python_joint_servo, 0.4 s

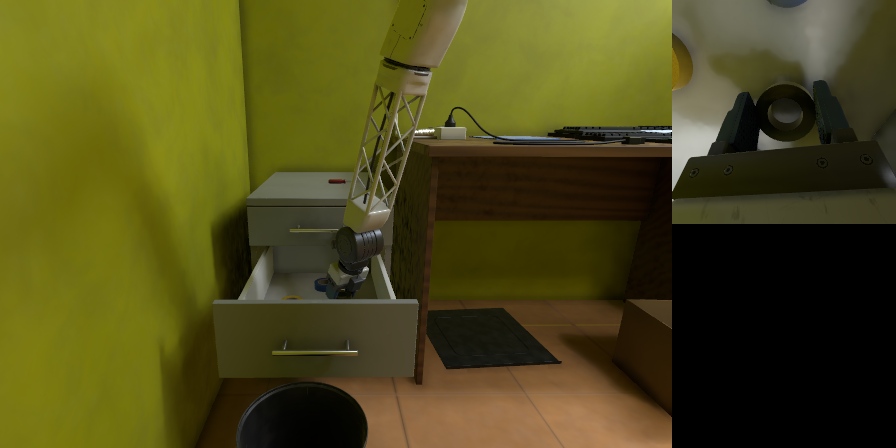R joints -34 52 37 72 -1 -6 1, 792 523 34, 35 24 -91, 56 -83 0, 54. Camera -162 545 498, 96 -1 -27, -1 -100 0
arm.servo_j([-0.595, 0.902, 0.646, 1.263, -0.021, -0.104, 0.017])
arm.gripper.move(0.054)

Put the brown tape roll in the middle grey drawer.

arm.servo_j([-0.594, 0.924, 0.646, 1.245, -0.026, -0.109, 0.022])
arm.gripper.move(0.075)
